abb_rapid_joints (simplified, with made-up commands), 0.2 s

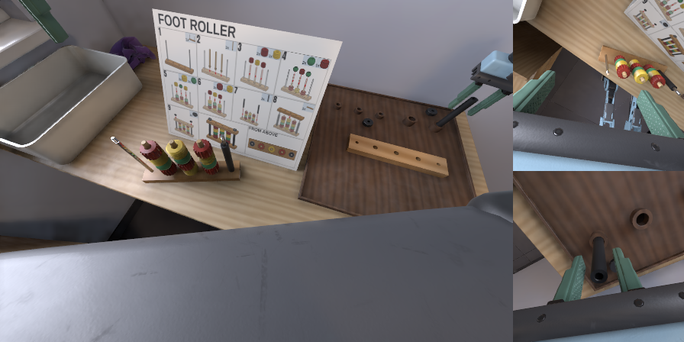R joints 124 70 -89 64 -90 92 -147, 521 -617 859, 0 0 -100, 63 77 0, 38. L joints 151 47 -89 88 -67 115 -133, 498 295 1085, -9 0 -100, 0 -100 0, 110. Torso joints 322. Base. Head -6 63. Camera 204 -6 1202, 45 -4 -89, -10 -100 0
T_ROB_R: MoveAbsJ [123.9,70.3,-89.2,64.3,-90.3,91.8,-146.8], v10, fine, tool0;
T_ROB_R: g_MoveTo 38.1;
T_ROB_L: MoveAbsJ [150.5,47.1,-89.0,88.5,-66.8,115.0,-133.2], v10, fine, tool0;
T_ROB_L: g_MoveTo 110.0;
Set_torso [321.6];
Set_base [0.0,0.0,0.0];
Set_head [-5.6,62.9];

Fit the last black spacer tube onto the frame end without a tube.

T_ROB_R: MoveAbsJ [123.4,70.3,-89.8,63.8,-89.5,90.7,-147.2], v30, fine, tool0;
T_ROB_R: g_MoveTo 11.1;
T_ROB_L: MoveAbsJ [150.2,47.2,-89.1,88.7,-66.9,114.7,-133.2], v10, fine, tool0;
Set_torso [324.0];
